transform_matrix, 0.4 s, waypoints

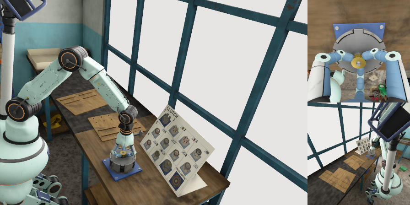R 351 -338 82, 1 3 -100, -52 -86 -3, 27, tips 0 -22 132, 21 5 132, -16 15 132. Base. Camera -154 -1129 922, 56 68 -48, 81 -56 15
matrix: 0.857 -0.515 0.006 0.351 -0.515 -0.857 0.029 -0.338 -0.009 -0.028 -1.000 0.082; gripper: 0.027; thumb: 0.000 -0.022 0.132; index: 0.021 0.005 0.132; middle: -0.016 0.015 0.132
base: 0.000 0.000 0.000

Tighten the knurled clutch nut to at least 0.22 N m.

matrix: 0.334 -0.942 0.019 0.350 -0.942 -0.334 0.012 -0.337 -0.005 -0.022 -1.000 0.083; gripper: 0.012; thumb: 0.000 -0.010 0.124; index: -0.005 0.005 0.118; middle: -0.002 -0.006 0.118
